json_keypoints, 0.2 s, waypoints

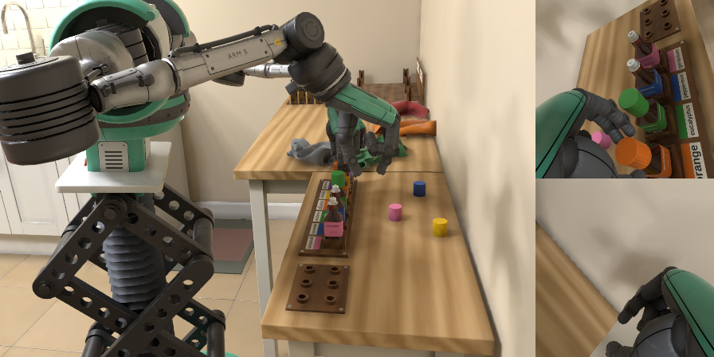R 404 -329 253, 0 1 -100, 100 0 0, 11, tips 15 29 124, 15 65 126, 6 44 74, -10 40 66, -21 39 60. L 452 83 114, -1 1 -100, -10 99 1, 35, tips 15 -22 124, 24 -72 126, 6 -72 126, -10 -40 66, -21 -39 59. Camera 199 -1050 524, 7 93 -35, 99 -10 -7
{"right": {"points": [403.9, -330.3, 373.3, 388.5, -329.4, 253.3, 419.3, -329.5, 253.3], "thumb": [15.3, 28.8, 124.3], "index": [15.3, 65.5, 125.7], "middle": [6.2, 43.6, 74.0], "ring": [-10.1, 40.2, 65.9], "little": [-21.2, 38.8, 59.6]}, "left": {"points": [453.5, 81.8, 233.8, 449.6, 110.4, 114.1, 455.3, 55.3, 113.5], "thumb": [15.2, -21.6, 124.3], "index": [23.9, -72.2, 125.6], "middle": [6.2, -71.9, 125.7], "ring": [-10.0, -40.3, 66.1], "little": [-21.1, -39.3, 59.3]}}

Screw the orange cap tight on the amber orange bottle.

{"right": {"points": [403.7, -330.2, 372.9, 388.6, -329.4, 252.9, 418.7, -329.2, 252.9], "thumb": [15.2, 28.9, 124.3], "index": [14.7, 65.2, 124.9], "middle": [6.1, 43.7, 74.1], "ring": [-10.1, 40.2, 66.1], "little": [-21.6, 38.9, 58.6]}, "left": {"points": [452.1, 80.9, 233.2, 437.1, 105.4, 113.5, 465.9, 57.9, 113.0], "thumb": [15.2, -21.3, 124.3], "middle": [6.2, -71.8, 125.8], "ring": [-10.1, -40.4, 64.9], "little": [-20.7, -39.3, 59.3]}}
